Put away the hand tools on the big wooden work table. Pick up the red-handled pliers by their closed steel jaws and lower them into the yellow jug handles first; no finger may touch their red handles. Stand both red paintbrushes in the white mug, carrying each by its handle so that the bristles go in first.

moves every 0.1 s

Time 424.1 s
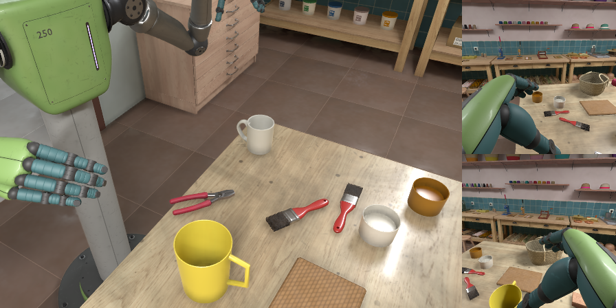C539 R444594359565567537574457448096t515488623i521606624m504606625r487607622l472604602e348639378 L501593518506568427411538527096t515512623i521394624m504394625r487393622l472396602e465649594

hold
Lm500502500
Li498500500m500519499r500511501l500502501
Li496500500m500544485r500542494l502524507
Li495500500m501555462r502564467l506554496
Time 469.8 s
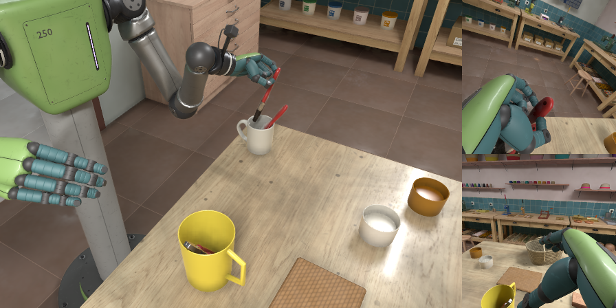C539 R444594359565567537574457448096t515488623i521606624m504606625r487607622l472604602e348639378 L529631491581551471465503407009t518470606i518437608m506455563r490457556l478458551e458674529

L495529504501500496500
L496532503501500498500e480510525
L497531502e483507523
L497527502e485506517
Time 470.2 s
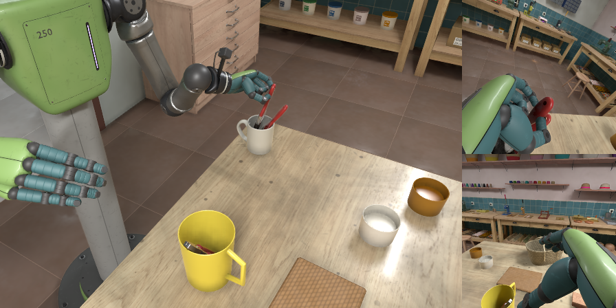C539 R444594359565567537574457448096t515488623i521606624m504606625r487607622l472604602e348639378 L528644492583548471464505407009t518470606i518437608m506455563r490457556l478458551e449679539

L498522501t501491497i503512493e488504512
L499518500
L500513500
L500509500
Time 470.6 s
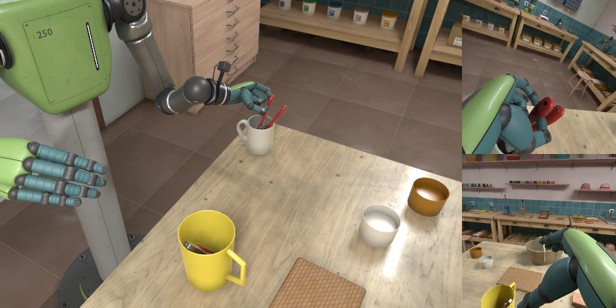C539 R444594359565567537574457448096t515488623i521606624m504606625r487607622l472604602e348639378 L527652492583548471464505407009t518471607i519437607m506455563r490457556l478458551e445680543

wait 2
L500500500
hold
Lt500493497i500509495
Lt500497499i500503499
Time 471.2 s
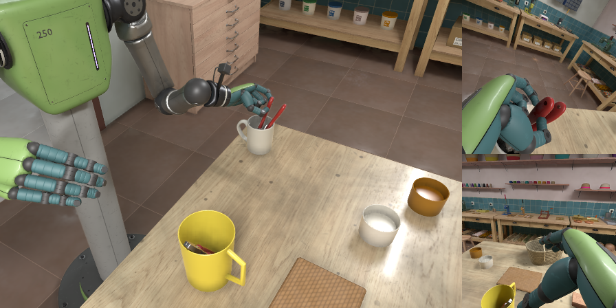C539 R444594359565567537574457448096t515488623i521606624m504606625r487607622l472604602e348639378 L527653492583548471464505407010t518471607i519437607m506455563r490457556l478458551e444680544

Lt500501500i501500500
Lt500502500i501499500
Lt500502500i501499499
Lt500503500i500498499
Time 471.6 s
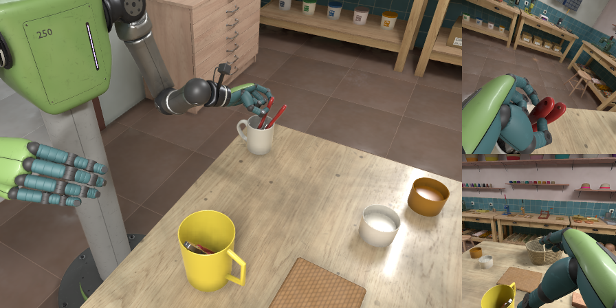C539 R444594359565567537574457448096t515488623i521606624m504606625r487607622l472604602e348639378 L527653492583548471464505407013t518473607i519435607m506455563r490457556l478458551e444680544

Lt499506501i499494500m500501502r500501501l500501501
Lt498510499i498489500m500501505r500500503l500500503
Lt497509500i497490501m500502507r500501504l500501504
Lt499505499m500501507r500503505l501503504
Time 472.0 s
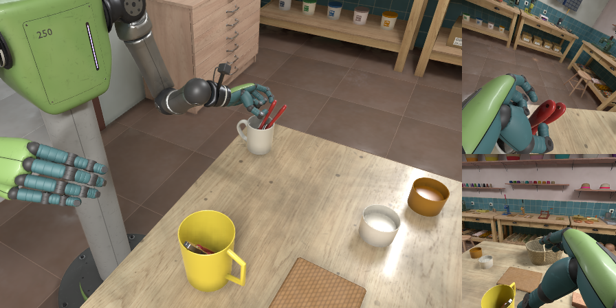C539 R444594359565567537574457448096t515488623i521606624m504606625r487607622l472604602e348639378 L527653492583548471464505407026t517482607i518425607m506456567r490457559l478459554e444680544

Lm500500506r500502506l501502505
Lr500500503
L499499500m500499503r500499503
L497496501t499500500r500500502l500500502
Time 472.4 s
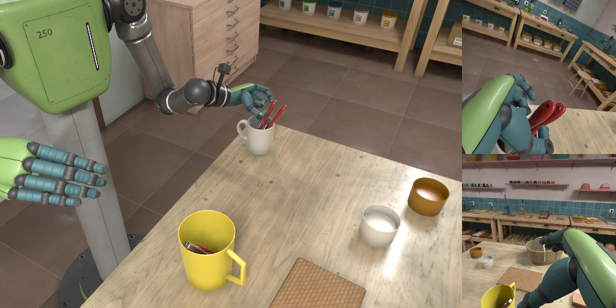C539 R444594359565567537574457448096t515488623i521606624m504606625r487607622l472604602e348639378 L527653492583548471464505407028t517483607i516423608m506456573r490459564l478461558e444680544

L493492503m500500501
L488485505
L484478506r500501501
L483470506e507498493
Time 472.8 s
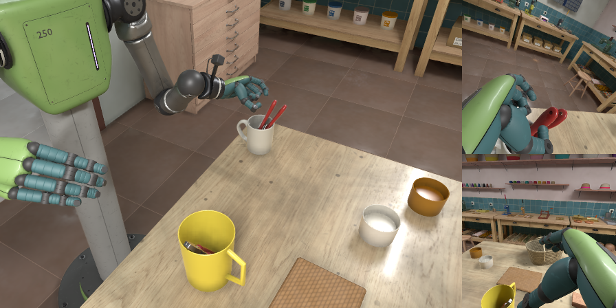C539 R444594359565567537574457449096t515488623i521606624m504606625r487607622l472604602e348639378 L522646494583548471464505407028t516483607i516423608m506456574r490459566l478461560e444680542

L484465506e513496488
L488464504e517494482
L492466502e519493479
L496472501
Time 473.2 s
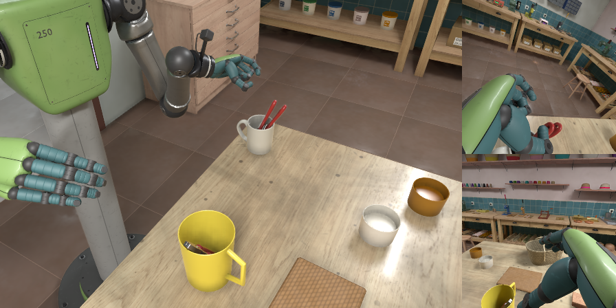C539 R444594359565567537574457448096t515488623i521606624m504606625r487607622l472604602e348639378 L516631496583548471464505407028t516483607i516423608m506456574r490460566l478461560e451678535

L499480501
L500489500
hold
hold
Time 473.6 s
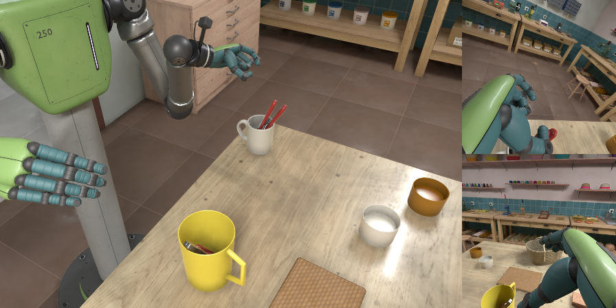C539 R444594359565567537574457449096t515488623i521606624m504606625r487607622l472604602e348639378 L516625496583548471464505407028t516483607i516423608m506456574r490460566l478461560e455676530

hold
hold
hold
hold
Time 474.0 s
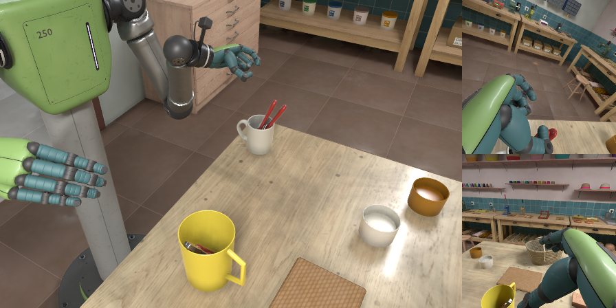C539 R444594359565567537574457448096t515488623i521606624m504606625r487607622l472604602e348639378 L516625496583548471464505407028t516483607i516423608m506456574r490460566l478461560e455676531

hold
hold
hold
hold
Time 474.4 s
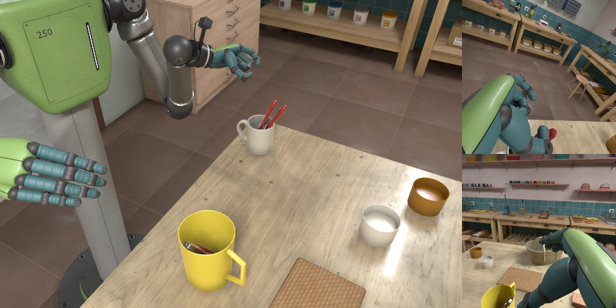C539 R444594359565567537574457448096t515488623i521606624m504606625r487607622l472604602e348639378 L516625496583548471464505407028t516483607i516423608m506456574r490460566l478461560e455676531

done
